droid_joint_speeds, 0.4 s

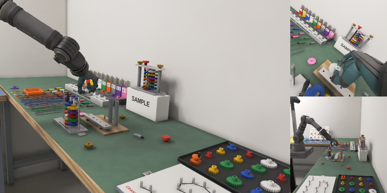R joints 11 23 -20 99 61 47 -68, 536 -113 122, 3 27 -96, 99 12 6, 6, tips 15 25 90, 15 51 92, 5 37 54. Torso joints 521. Base. Camera 124 -975 333, 61 76 -22, 78 -62 7

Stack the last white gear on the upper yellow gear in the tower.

[0.15, -0.22, -0.06, 0.26, -0.05, 0.17, -0.26, 1.00, 0.000, 0.000, 0.000, 0.000, 0.000, 0.000, 0.000, 0.002, -0.003, 0.000, 0.000, 0.000, 0.000]
